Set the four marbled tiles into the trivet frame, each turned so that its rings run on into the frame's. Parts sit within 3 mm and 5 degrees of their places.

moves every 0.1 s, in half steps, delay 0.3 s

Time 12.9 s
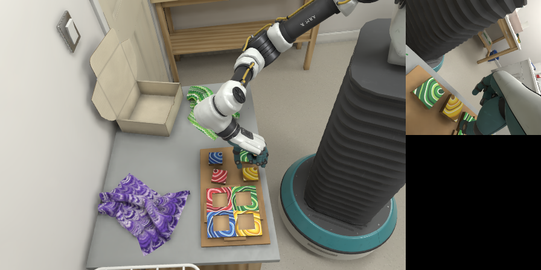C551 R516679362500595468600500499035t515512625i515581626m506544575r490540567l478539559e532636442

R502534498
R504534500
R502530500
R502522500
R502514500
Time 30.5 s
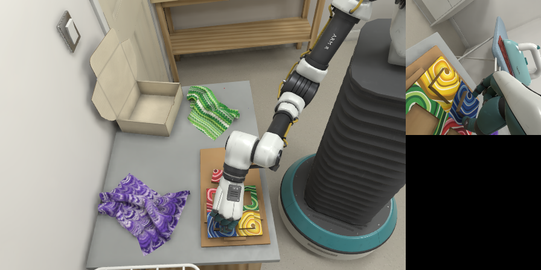C551 R493688325460591492502492400024t514520624i515574625m506545563r490543556l478542551e559655414

R500496498
hold
R502496500
hold
hold
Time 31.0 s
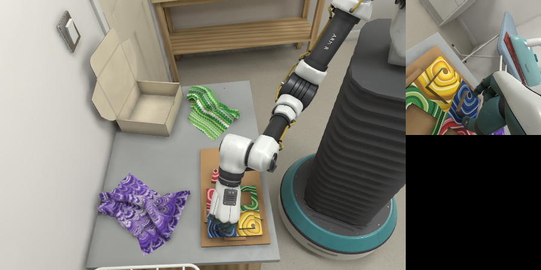C551 R492689324467594499501500400024t514520624i515574626m506545563r490543556l478542551e556653409

Rt502517497i502482496
Rt501506499i501494499
Rt500499500i500501500
Rt500497500i500503500
Rt500495500i500505500
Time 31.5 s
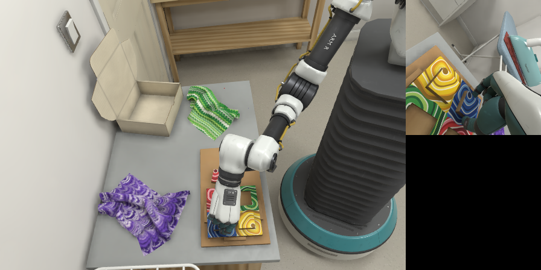C551 R492689324467594499501500400025t514519624i515574626m506545563r490543556l478542551e556653409

Rt500493500i500507500m500499505r500499502l501498503
Rt500496500i500505500m500499506r500498506l500499503
Ri500502500m500500507r500498506l500499504
Rt501500500m500500506r500500502
Rm500500505r500500502
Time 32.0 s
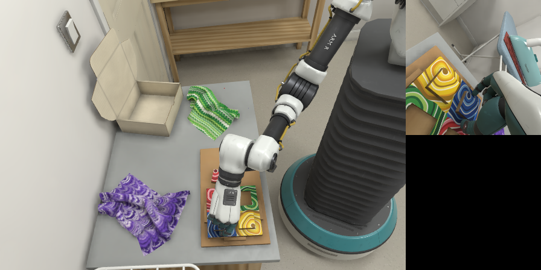C551 R492689324467594499501500400036t514512624i515582626m506544567r490541559l478541553e556653408

Rr500500502l500500502
Rm500500502
Rr500500502
R502494502r500500502l501500501
R504482506500504498500
R507470511500510496500r500500501
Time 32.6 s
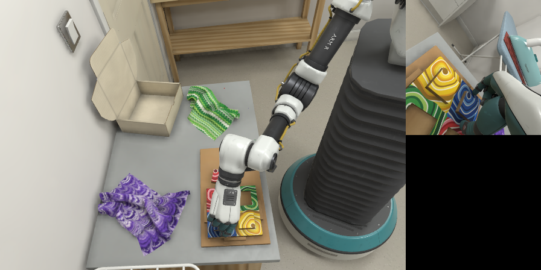C551 R492689324467594499501500400036t515512624i515582626m506544574r490541564l478540557e556653408

R511466519498518494500l500499501
R514470527499526490500
R513474533499532488500
R515480535499534488500l501500501
R515484537497534488500
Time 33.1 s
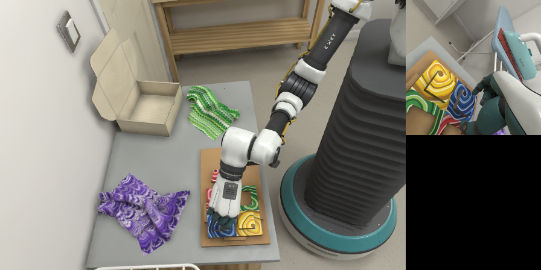C551 R494683328472596503488499401036t515512624i515582626m506544574r490540566l478540559e556654412

R515486537495534488500
R515488537495536488500
R517492537495536490500
R517494537495534490500
R515492537493534489500
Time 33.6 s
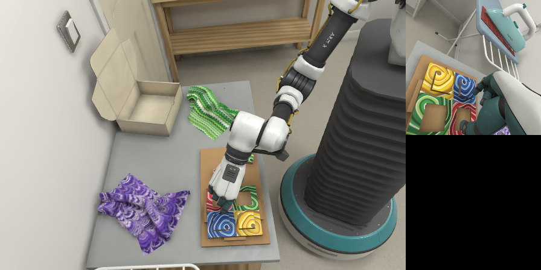C551 R497680337484598506460499408036t515512624i515582626m506544574r490541566l479540559e557655418

R515494539493534489500
R517496539493536489500
R517496539491536491500
R515496539491534493500
R517498539491534491500
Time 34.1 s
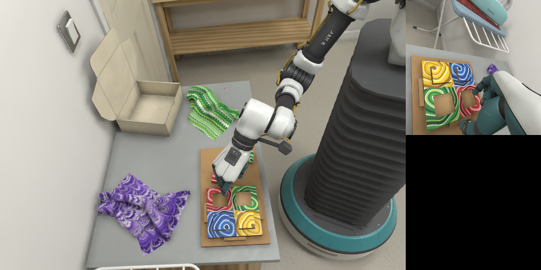C551 R502679348496600503432500427036t515512624i515582626m506544574r490541566l479540559e559657428

R517500537491536491500
R517500537489536493500
R517502539488536495500
R517502539488534497500
R519502538488534497500
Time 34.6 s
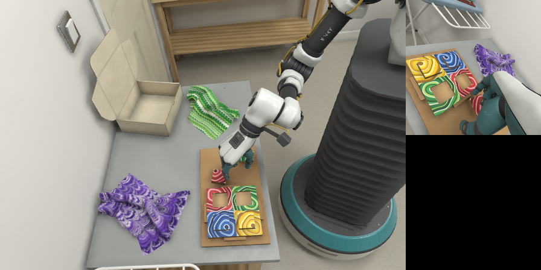C551 R506679359504600492410500457036t515512624i515582626m506544574r490541566l479540559e562657442

R519504538488534497500
R519506538488536497500
R517506537488536499500
R517508537488534499500
R517510536490532499500
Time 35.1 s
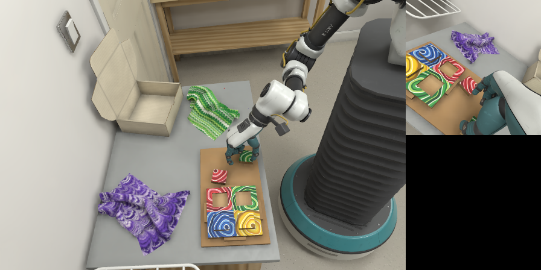C551 R511681370502598479401500489036t515512624i515582626m506544574r490541566l479540559e567657453

R516510529490528501500
R512512519492520501500
R509512513496512500500
R504508504
R502502500
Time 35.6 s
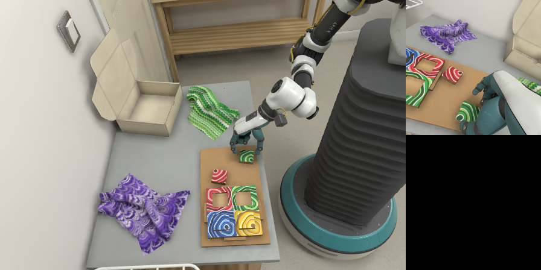C551 R514684379495595470401500516036t515512624i515582626m506544574r490541566l479540559e576657460

hold
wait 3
R500498496
hold
R500498496
hold
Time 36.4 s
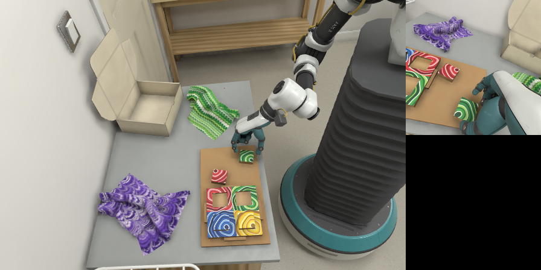C551 R515685379494595469402500518036t515512624i515582626m506544574r490541566l479540559e577657460

hold
R502508500
R504518500
R504522500
R502520498
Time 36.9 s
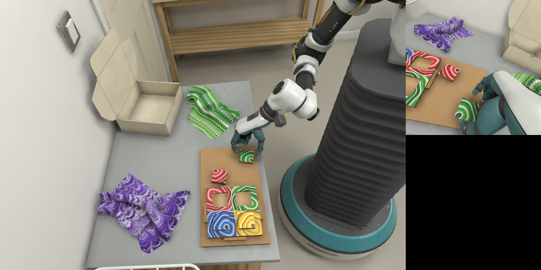C551 R514686379495595469402500518036t515512624i515582626m506544574r490541566l479540559e577657460

R500514498
R500510498
hold
hold
hold
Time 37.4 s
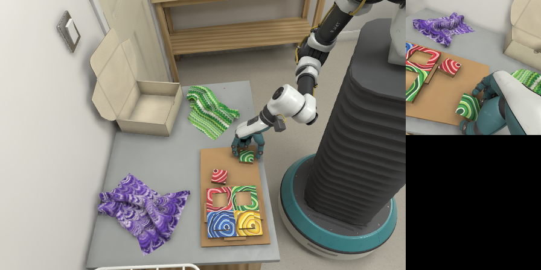C551 R515691379495595469402500518036t515512624i515582626m506544574r490541566l479540559e580657460

Rt500505500i500495500
hold
Rt500505500i501495500
Rt500504500i501494500
Rt500504500i500494500
Rt500499500i500499500
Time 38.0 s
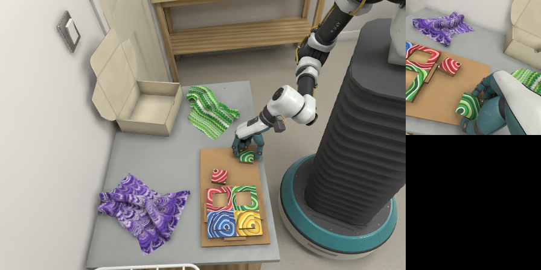C551 R515691379495595469402500518030t515516624i515578626m506544574r490541566l479540559e580657460

Rt500508499i500492499m500500499r500500499l500500499
Rt501517497i502483496m500500497r500500497l500500497
Rt502524495i503477494
Rm500500497r500500497l501500498
Rt502525494i503477494m500500497r500500497l501501498
Rm500500497l501501498
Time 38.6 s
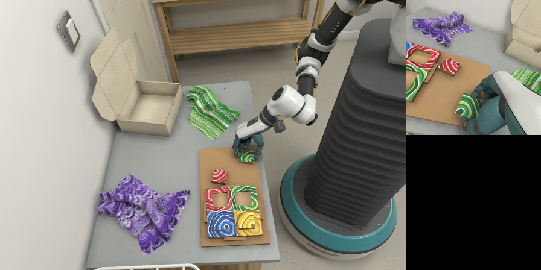C551 R515691379495595469402500518025t515518624i515573626m506544573r490541565l479540558e580657460

R500490498m500500497r500500497l500500498
R500476494t502524494m500500497l500500498
R499460482502498502500m500500497r500501497l500500498
R495450461502494502500
R491452437502490502500m500500497r500501498l500501498
